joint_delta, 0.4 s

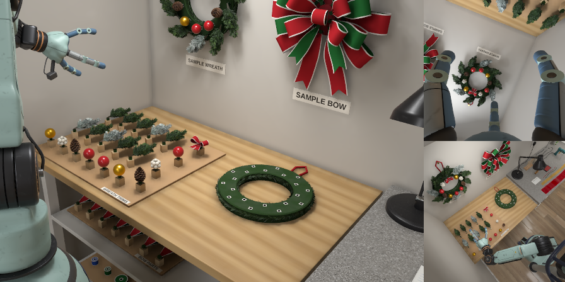R joints -57 26 94 -81 64 33, 507 381 344, 89 -22 -40, 28 95 11, 142, tips 0 -82 147, 71 41 147, -71 41 147. Torso joints 320. Base. Camera -322 -690 690, 73 52 -43, 59 -80 3

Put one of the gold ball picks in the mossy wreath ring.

R501504502482500521500i500500500m500500500 B500500500
